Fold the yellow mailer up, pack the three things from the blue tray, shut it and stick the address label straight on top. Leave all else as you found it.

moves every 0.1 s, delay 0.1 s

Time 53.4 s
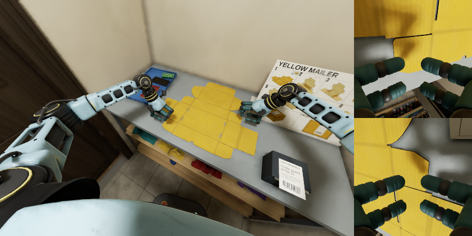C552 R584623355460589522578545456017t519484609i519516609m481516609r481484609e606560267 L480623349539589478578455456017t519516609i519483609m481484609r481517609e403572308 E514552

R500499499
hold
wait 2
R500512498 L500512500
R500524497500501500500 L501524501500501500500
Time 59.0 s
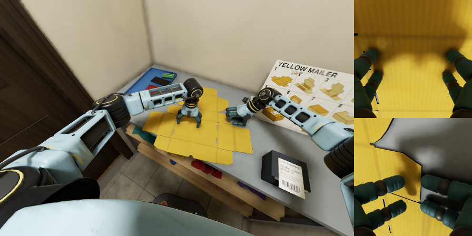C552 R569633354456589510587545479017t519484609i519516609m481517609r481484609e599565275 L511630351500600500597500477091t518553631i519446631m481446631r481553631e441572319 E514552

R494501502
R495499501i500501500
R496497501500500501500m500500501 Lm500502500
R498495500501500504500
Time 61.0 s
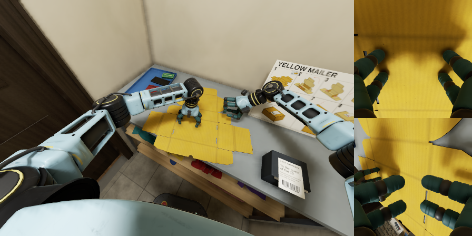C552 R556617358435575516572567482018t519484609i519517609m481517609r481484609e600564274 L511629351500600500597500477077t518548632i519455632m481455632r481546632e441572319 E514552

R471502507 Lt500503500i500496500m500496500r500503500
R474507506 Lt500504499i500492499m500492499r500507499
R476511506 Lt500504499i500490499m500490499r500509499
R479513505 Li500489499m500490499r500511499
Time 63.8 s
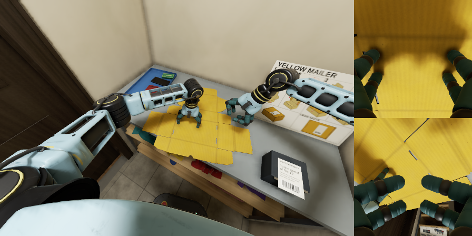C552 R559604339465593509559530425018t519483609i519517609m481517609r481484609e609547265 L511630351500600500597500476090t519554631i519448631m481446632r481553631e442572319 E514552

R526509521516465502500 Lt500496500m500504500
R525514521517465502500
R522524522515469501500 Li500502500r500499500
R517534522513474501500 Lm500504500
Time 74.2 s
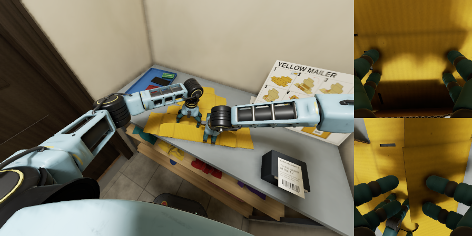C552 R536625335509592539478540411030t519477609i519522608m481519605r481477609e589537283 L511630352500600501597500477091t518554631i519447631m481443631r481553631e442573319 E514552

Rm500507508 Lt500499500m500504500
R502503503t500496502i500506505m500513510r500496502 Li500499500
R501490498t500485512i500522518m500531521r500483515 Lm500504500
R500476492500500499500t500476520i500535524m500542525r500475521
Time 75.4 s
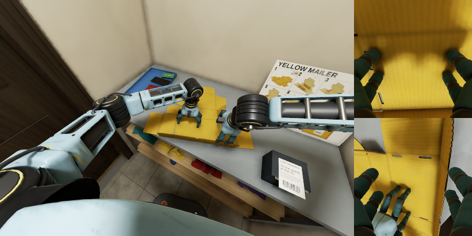C552 R546603321507592538481539410093t519446631i519555632m481556632r481447631e602526267 L511630351500600500597500477090t519553631i519447631m481447631r481553631e442572319 E514552

R549504467 Li500498501
R540520475e529535454 Lt500501500
R527535489e518536477
R516543501
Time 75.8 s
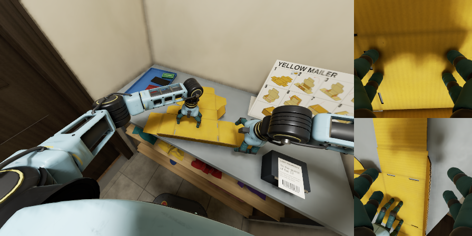C552 R562606311506593538483538409092t519446631i519554631m481553631r481447631e617535246 L511630351500600500597500477091t519553631i519446631m481447631r481552631e441572319 E514552

R509541515 Li500499500
R506533525 Lr500502500
R505521531
R505511532 Lr500503500
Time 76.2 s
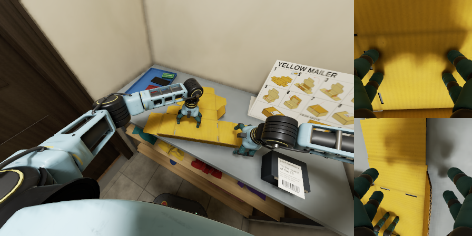C552 R565618317506593537483537409092t519446631i519554631m481553631r481447631e616540251 L511630351500600500597500477091t519554631i519447631m481447631r481553631e442572319 E514552

R503504532
R501501532
R496500532 Lm500501500r500503499
R491500531e485496526 Lt500499499i500499499
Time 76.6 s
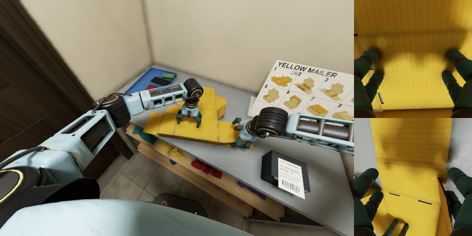C552 R566619325506593537483537409092t519446631i519554631m481555631r481447631e614540255 L511630351500600500597500477091t519554631i519447631m481447631r481553631e441572319 E514552

R485500530e482494528
R480499527m500497501e481496528 Lt500499500
R476499523e480497527
R473500518500500500500m500497501e480500526 Lr500503500
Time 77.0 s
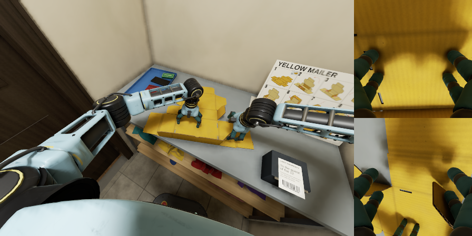C552 R562619334506593536483537409092t519446631i519554631m481555631r481447631e609539263 L511630351500600500597500477091t519553630i519446631m481447631r481553631e442572319 E514552

R471502513496500501500m500497501 Lt500500501m500500501
R471504509491500502500
R471505504487500502500 Li500500501
R473506501486500503500 Lr500499501
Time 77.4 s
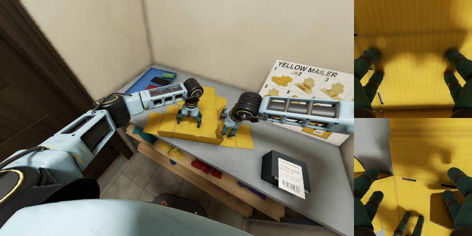C552 R553619338505595532483532407092t519446631i519554631m481552632r481447631e603539271 L511630351500600500597500477091t518553631i519446631m481447631r481555631e441572319 E514552

R477505497487500502500m500499500 Lr500498500
R481505495489500502500 Li500501500
R485503494492500502500 Lr500498500
R488502494m500501500
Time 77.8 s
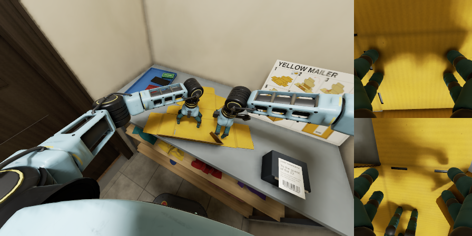C552 R547621337503598518483519403092t519446631i519554631m481551632r481447631e597540277 L511630351500600500597500477091t518553631i519446631m481447631r481554631e442572319 E514552

Rm500502499
Rm500503499
hold
Rm500503499
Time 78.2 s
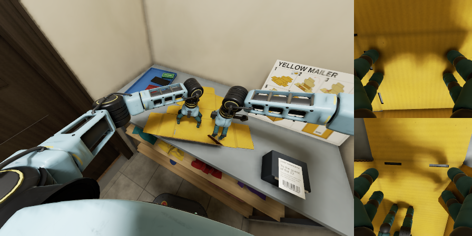C552 R544621336502599516482516403092t519446631i519554631m481551631r481447631e596541279 L511630351500600500597500477090t518553631i519447631m481447631r481554631e442572319 E514552

Rm500503499
Rm500503500
Rm500504500
hold
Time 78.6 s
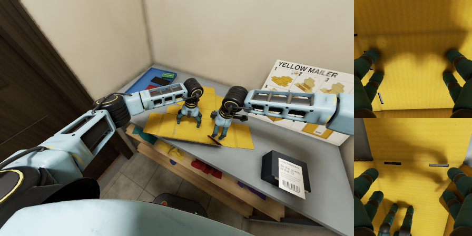C552 R544621336502599516482516403092t519446631i519554631m481552631r481447631e596541279 L511630351500600500597500477091t518553631i519447631m481447631r481554631e442572318 E514552

Lm500499500
hold
R499501500
hold
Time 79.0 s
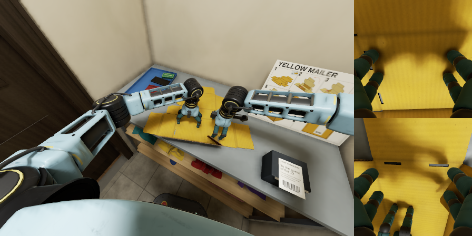C552 R544621336502599516482516403092t519446631i519554631m481554631r481447631e596541279 L511630351500600500597500477091t518553631i519447631m481447631r481554631e441572318 E514552

Li500501500
Lt501501500
Rm500501499
hold
R500492500
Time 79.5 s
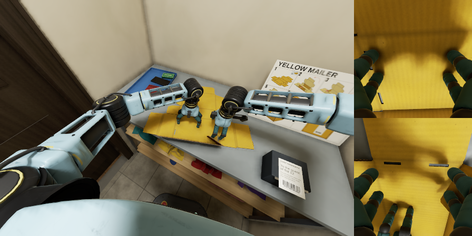C552 R544621336502599516482516403092t519446631i519554631m481554631r481447631e596541279 L511630351500600500597500477091t519553631i519447631m481447631r481554631e441572319 E514552

R501479500
R502465500m500501500
R502457500
R502454500m500500501 L497499500501494499500m500498500
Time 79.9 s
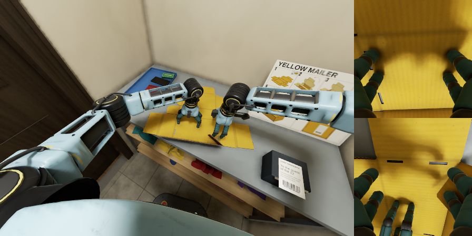C552 R545615336502599516483516403092t519446631i519554631m481554631r481447631e597537277 L511630351500600500597500477091t519553631i519447631m481447631r481554631e441572318 E514552

R502453500e502479492 L496486500502486497500
R500461501499492499500 L495471500503477495500
R495476504498479498500m500499500 L494458499504472493500t500499500
R491490507497466497500 L493453498505469493500i500499500m500501500
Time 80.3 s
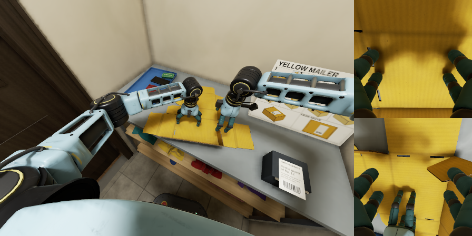C552 R545603335502599516484516403092t519446631i519554631m481554631r481447631e597533274 L510627350502600502599498487091t519554631i519447631m481446631r481553631e439572318 E514552

R489500510496458497500 L492454498504468493500t499499500
R489505512496455497500 L489458495504468493500
R489507513496454497500 L484464491504468493500
R488507512496453497500 L476472484504468493500
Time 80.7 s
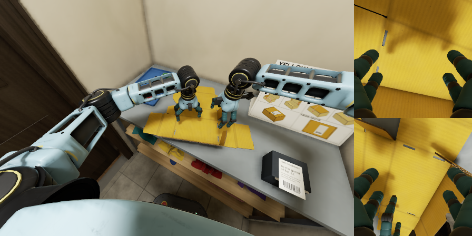C552 R543601338499599512522512403092t519446631i519554631m481553631r481447631e595534277 L508613350508599509597490520091t519553631i519447631m481446631r481553631e433569319 E514552

R488507512496453497500 L469480478504468493500
R487508512496453497500 L464487474504467493500
R488510512496453497500 L461491471504467493500
R488514512496453497500 L460493470504467493500
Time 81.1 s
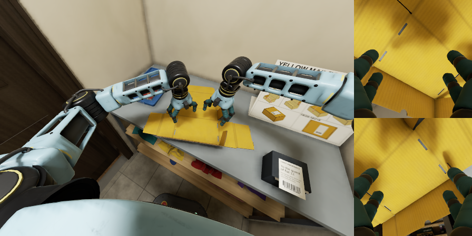C552 R539604343498600505571505430092t519446631i519554631m481553631r481447631e588538283 L499605344512598519581480555091t518553631i519446631m481446631r481553631e418569316 E514552

R488520512497453498500 L460493469504468493500
R490529510497459498500 L460493469504468493500
R492538507498469499500 L460494469504468494500
R495546504499481499500e484522509 L460496470502467495500
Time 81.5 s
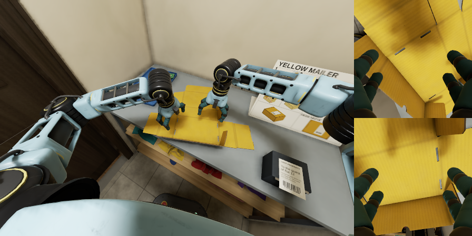C552 R536609346499600500594501466092t519446631i519554631m481553631r481447631e583542286 L488603336512596527559471575091t518553631i519446631m481446631r481553631e408570311 E514552

R498550501 L461499471498467498500
R500547499 L466509476495471500500
R501539499 L475523484494478501500
R501528499 L485535494498486500500
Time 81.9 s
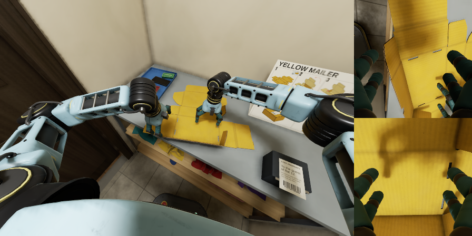C552 R535623348500600499598500482092t519446631i519554631m481553631r481447631e579549289 L476602328507595531529468590091t518553631i519446631m481446631r481553631e399569306 E514552

R501519499 L493540503505493497500
R500511499 L499538512509497496500
R500507498i500499500 L502531519
Rt500501500 L504523526505500498500
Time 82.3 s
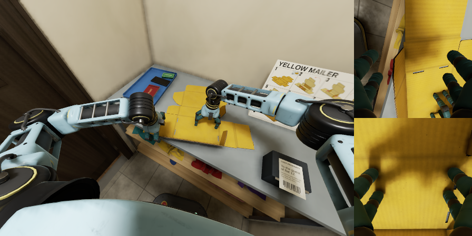C552 R535630348500600500598500482092t518446631i519554631m481553631r481447631e578552290 L473614329505594534516465592091t518553631i519446631m481446631r481553631e395573301 E514552

L505514531
Rr500499500 L507506532
L509502531
Ri500498500 L513500529e515500512
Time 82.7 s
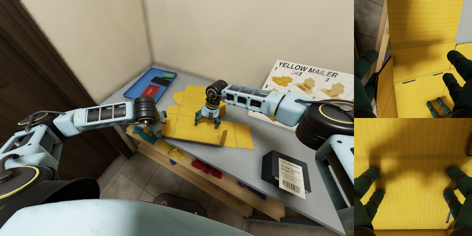C552 R535630348500600500598500482092t518447631i519555631m481554631r481447631e578552290 L474619337506593536516463592091t518553631i519446631m481446631r481553631e396574302 E514552

L517499528
Ri500497500 L521499525
Ri500497501 L525500522m500503501
Rm500499501r500498500 L529500516
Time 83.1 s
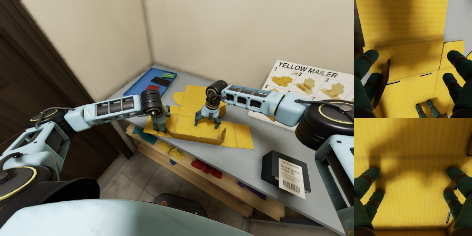C552 R535630349500600500598500482091t518447631i519554631m481554631r481447631e578552290 L478619346506593536516463591091t518553631i519446631m481445631r481553631e402575306 E514552

L531500511m500504501
L532500505498500500500
Rm500498500 L532503500493500501500
L530504496489500502500m500503500
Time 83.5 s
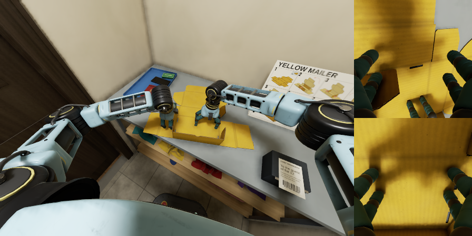C552 R535630348500600500598500482091t518447631i519554631m481554631r481447631e578552290 L488619350506593535517464592091t518553631i519446631m481447631r481553631e413577311 E514552

L527505492487500502500
Ri500497501r500498500 L522505490487500502500
Rm500498501 L517505488487500502500
Rr500498500 L513504489490500502500m500499500
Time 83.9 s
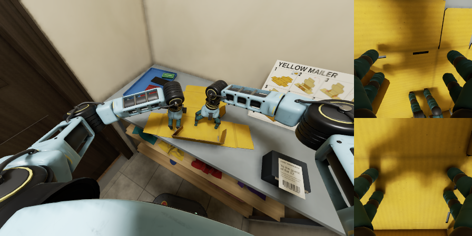C552 R535630348500600500598500482091t518446631i519554631m481553631r481447631e578552290 L495621348504597524517475595091t518553631i519446631m481449631r481553631e420578314 E514552

L510502490
L506493492m500498500
L502479495m500497500
L500466497
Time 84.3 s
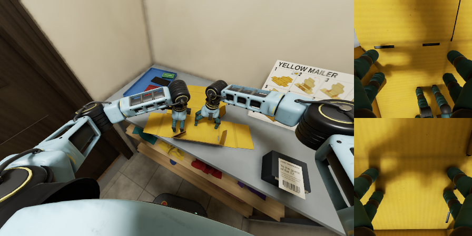C552 R535630348500600500598500482091t518446631i519553631m481553631r481447631e578552290 L499621345503599516518484597091t518553631i519446631m481449631r481553631e425578315 E514552

Rt501501500 L499458499m500497499
L498454500e500473510
L498453500m500497499e498463512
L498460501m500498500e496464510
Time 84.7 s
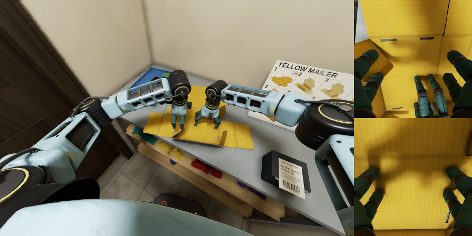C552 R535630348500600500598500482091t519446631i519553631m481553631r481447631e578552290 L498608344503599516518484597091t518553631i519446631m481447631r481553631e425571318 E514552

L498474500m500499500e499474507
L499487500m500501500
hold
Rt499502500
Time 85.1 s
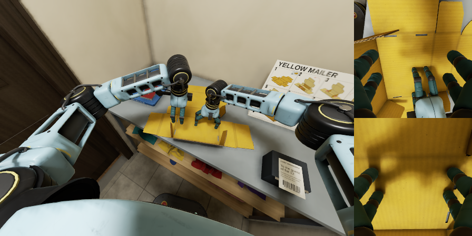C552 R535630348500600500598500482091t519446631i519553631m481553631r481447631e578552290 L498600344503599516518484597091t518553631i519446631m481446631r481553631e424564319 E514552

Rt499502501r500498501
hold
Ri500497500
Rm500499500
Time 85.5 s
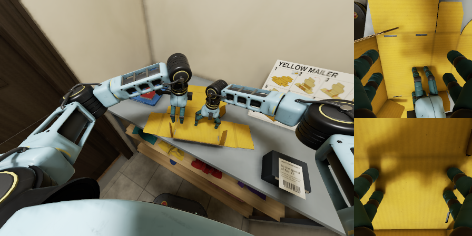C552 R535629348500600500598500482090t518447631i519553631m481553631r481447632e578552290 L498599344503599516518484597091t518553631i519446631m481446631r481553631e424564319 E514552

L500501501
hold
Rt500501500r500498499
hold
L501500500
hold
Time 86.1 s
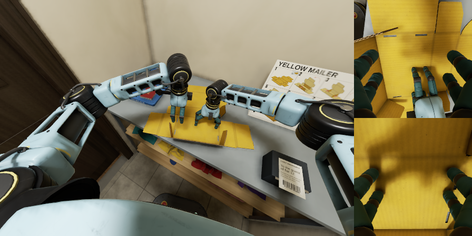C552 R535630348500600500598500482090t518447631i519553631m481553631r481446631e578552290 L498600344503599516518484597091t518553631i519446631m481446631r481553631e424564319 E514552

hold
Ri500498501 L494502508501514497500t500494500i500506500m500507500r500493500
L488504516503527495500t500488495i500512495m500513494r500487494
L482506523505539493500t500488492i500512493m500513491r500487491
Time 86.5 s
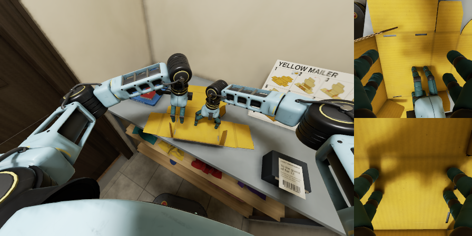C552 R534630348500600500598500482090t518447631i519553631m481553631r481445631e578552290 L498600345503599516520484597088t518552631i519447631m481448631r481552631e424564319 E514552

L480507526506544492500t500483483i500516485m500519483r500482483
Rr500501500 L480507527507546491500t500485485i500516484m500515485r500485485
L480507527507546491500t499489488i500513487m500511488r500489488
L480508528507546491500t500491494i500509491m500508493r500492493
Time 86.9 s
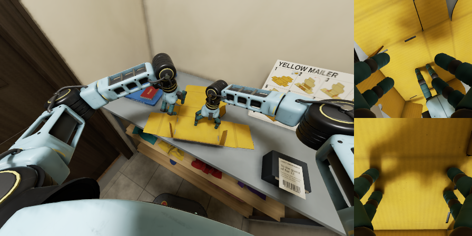C552 R535630348500600500598500482090t518447631i519553631m481554631r481446631e578552290 L493602352518597516557477579048t519531616i519467618m481469616r481531617e414565316 E514552

Ri500497501 L481508528507546491500t500492497i500508495m500508496r500492496
Rt501500500m500498501 L481509529506546491500t500491498i500509497m500510498r500491498
L481512529507546491500t500499499i500503498m500503498r500497498
L483518530507546491500t500494496i500510494m500510494r500490494
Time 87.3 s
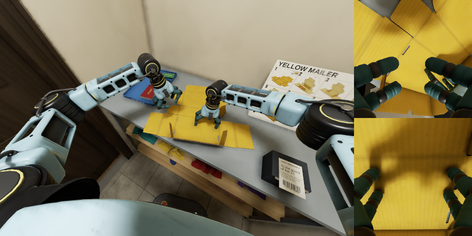C552 R535630348500600500598500482090t519447631i519554631m481554631r481446631e578552290 L486604362535593507587465536023t518519609i519479609m481480609r481520610e407566312 E514552

Rt500499501 L485527531507544491500t500498499i500503498m500503498r500497498
Ri500497501 L491539528505536493500t500494497i500508496m500508496r500492496
Rr500501501 L496550524504526495500t500502502i500498503m500498503r500502503
Rr500501500 L502557518503515497500t500498500i500503500m500503500r500496500
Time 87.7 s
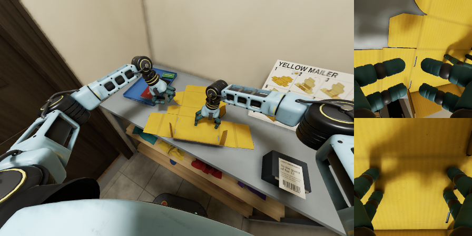C552 R535629348500600500598500482090t519447631i519553631m481553631r481446631e578552290 L482611370543590496590457497015t519515607i519484606m481485606r481515606e410569313 E514552

L505559514t500502502i500498503m500497503r500503503
Rm500498501r500501500 L506550508
Rt500503500i500493501m500492501r500507501 L505537504
Rt500507500i500487501m500487501r500513501 L505523501
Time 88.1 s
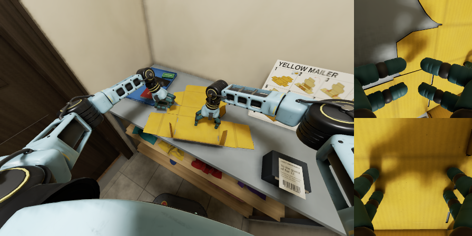C552 R535629348500600500598500482090t518447632i519553631m481553631r481447631e578552289 L483630375545589491587454485016t519516609i519484608m481484608r481516609e419575315 E514552

Rt500508500i500486501m500486501r500513501 L506512499
Rt500506501i500489501m500489501r500510501 L506506499
Rt500502501i500494501m500495501r500505501 L507502498
Rt500500501i500498500m500498500r500502500 L507500498
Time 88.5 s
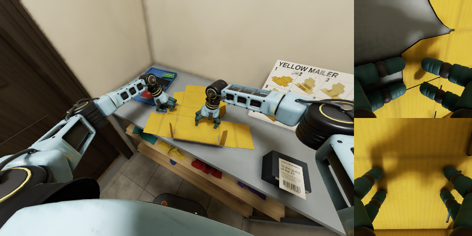C552 R535629348500600500598500482081t518451631i519548632m481548632r481452631e579552290 L484634375545589492588454484017t519517609i519484608m481484608r481517609e421576315 E514552

Rt500499500i500500501m500500501r500500501 L507498498
Rt500498500i500501500m500501500r500499500 L506496498499501496500i500500501m500500501
Rt500497500i500502500m500502500r500498500 L505494498498501492500
Rr500497500 L504492499498500487500
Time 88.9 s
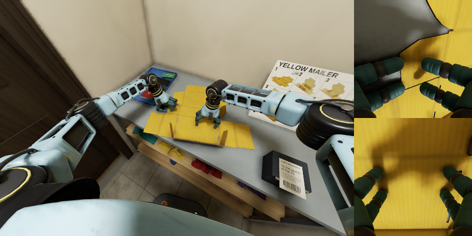C552 R535629348500600500598500482081t518452632i519549632m481549632r481452632e579552290 L485633375545589492587454484019t519517609i519482609m481482609r481517609e421576315 E514552

Rm500503500 L504489499497500484500i500503500m500503500
Ri500503500 L505487499497500483500i500504499m500504499
Rr500497500 L507484498497500483500i500505499m500505499
Rt500497500r500497500 L509484498
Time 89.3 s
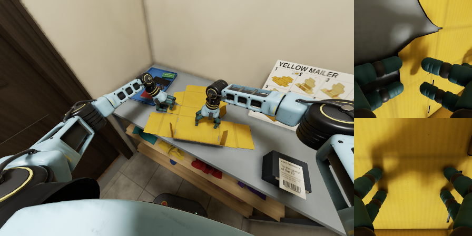C552 R535629348500600500598500482083t518451632i519549632m481549632r481451632e579552289 L485630375557581490580442486020t519517609i519480610m481480610r481517609e419577313 E514552

L511483497i500505498m500505498
Rm500501500 L515482497i500502499
L518481496i500499499m500505499
Ri500501500 L522480495500500499500i500498500
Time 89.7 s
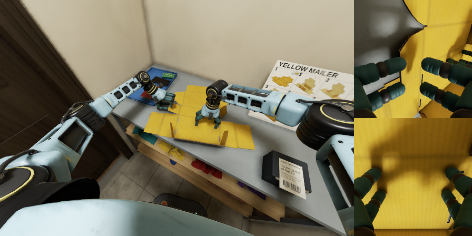C552 R535629348500600500598500482086t518449632i519551631m481551631r481450632e579552289 L487625375565575488574434487016t519517609i519485609m481483608r481517609e418578313 E514552

L525482495
L528484494i500497502m500502502
L529487494i500496503m500500503
L529488495i500498501m500498501
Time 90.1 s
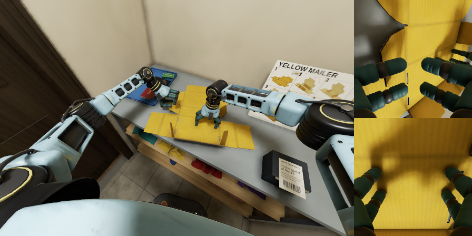C552 R535629348500600500598500482086t518449632i519551631m481550631r481450632e578552290 L494618373565575488573433487017t519517609i519484608m481487608r481517609e420576314 E514552

L529491494m500497500
L530497494m500497500
L530502494i500501500
L527507495
